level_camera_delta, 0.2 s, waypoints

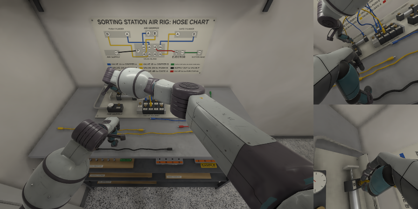R -290 579 733, 25 91 34, -73 -5 68, 1, tips 21 48 152, 34 71 154, 8 67 153. L -209 578 350, 0 100 5, 10 5 -99, 35, tips 23 -20 140, 23 -96 142, 9 -54 93. Base. Head 0 45. Camera 666, 0 71 71, 100 0 0

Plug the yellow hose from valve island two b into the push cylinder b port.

R502514502499500500499t504517494i497489496m500494498 L500500502500500500501t500500500i500499500m500500500
